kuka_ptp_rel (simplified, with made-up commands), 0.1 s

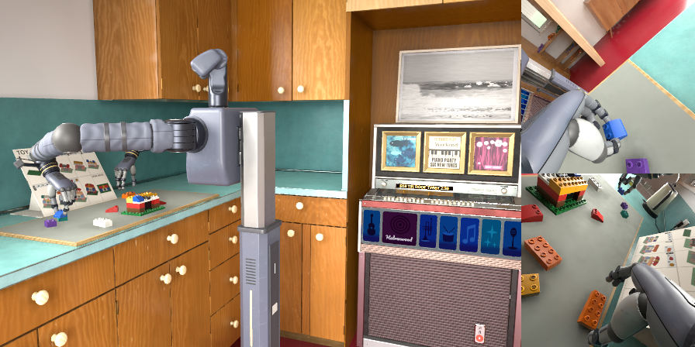R joints 84 23 -93 32 129 -82 -92, 661 -202 68, 0 0 -100, -11 99 0, 85, tips 15 -3 124, 24 97 126, 6 97 125, -10 40 66, -22 39 60. L joints 91 47 -103 76 110 -111 -153, 482 348 73, 0 0 -100, 100 -5 0, 14, tips 15 -25 124, 15 -66 125, 6 -44 71, -10 -41 63, -21 -39 57. Torso joints 745. Base. Camera -809 1490 413, 42 -90 -13, -91 -42 -1

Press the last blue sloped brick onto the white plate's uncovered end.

R: PTP_REL {A1 0.32, A2 0.14, A3 -0.06, A4 0.31, A5 0.06, A6 -0.12, A7 0.29}
R: GRIP(84.5)
L: PTP_REL {A1 0.83, A2 -0.07, A3 0.44, A4 2.71, A5 4.37, A6 2.45, A7 8.93}
L: GRIP(0.0)
L: SET_middle({middle_x 0.0, middle_y 0.0, middle_z -1.0})
L: SET_ring({ring_x 0.0, ring_y 0.1, ring_z -0.9})
SET_torso({t1 -3.2})
